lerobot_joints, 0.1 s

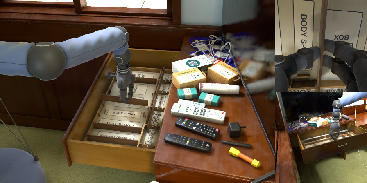R joints 96 29 -110 92 -67 8 81, 820 -106 757, -1 12 -99, 31 94 11, 0, tips 0 -11 175, 15 9 177, -15 9 178. Torso joints 595. Base. Camera 808 -1457 1823, 4 79 -61, 99 -10 -7
{"j1.pos": 96.2, "j2.pos": 29.1, "j3.pos": -110.4, "j4.pos": 91.8, "j5.pos": -66.6, "j6.pos": 8.3, "j7.pos": 81.3, "grip.pos": 0, "thumb_x.pos": 0.0, "thumb_y.pos": -10.6, "thumb_z.pos": 175.4, "index_x.pos": 15.2, "index_y.pos": 8.8, "index_z.pos": 177.5, "middle_x.pos": -15.2, "middle_y.pos": 8.6, "middle_z.pos": 177.8, "t1.pos": 594.7, "forward.pos": 0.0, "left.pos": 0.0, "turn_left.pos": 0.0}

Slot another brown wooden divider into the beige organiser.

{"j1.pos": 96.4, "j2.pos": 29.2, "j3.pos": -111.5, "j4.pos": 91.8, "j5.pos": -65.2, "j6.pos": 8.8, "j7.pos": 81.1, "grip.pos": 0, "thumb_x.pos": 0.0, "thumb_y.pos": 25.0, "thumb_z.pos": 151.4, "index_x.pos": 15.2, "index_y.pos": -20.7, "index_z.pos": 161.0, "middle_x.pos": -15.2, "middle_y.pos": -22.2, "middle_z.pos": 160.1, "t1.pos": 593.8, "forward.pos": 0.0, "left.pos": 0.0, "turn_left.pos": 0.0}
